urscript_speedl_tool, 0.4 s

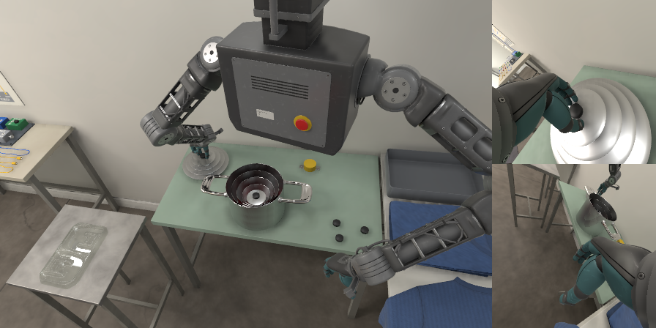R 175 957 417, 10 99 -14, -54 17 82, 79, tips 15 0 124, 21 93 125, 4 94 126, -12 94 122. L -341 1103 1179, 1 100 0, 73 -1 -68, 41, tips 15 -19 124, 23 -75 125, 6 -75 125, -10 -40 66. Base. Camera 1171, -8 71 70, 99 11 0

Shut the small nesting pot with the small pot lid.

speedl(in_tool([0.000, 0.000, 0.000, 0.00, 0.00, 0.00]), a=5) # right
rq_move(46) # right
set_thumb([0.000, 0.000, 0.000]) # right
set_index([0.000, 0.000, 0.000]) # right
set_middle([0.000, 0.000, 0.000]) # right
set_ring([0.000, 0.000, 0.000]) # right
speedl(in_tool([-0.001, -0.004, -0.002, 0.02, 0.01, -2.24]), a=5) # left
rq_move(146) # left
set_thumb([0.000, 0.000, 0.000]) # left
set_index([0.000, 0.000, 0.000]) # left
set_middle([0.000, 0.000, 0.000]) # left
set_ring([0.000, 0.000, 0.000]) # left
set_base([0.000, 0.000, 0.000])
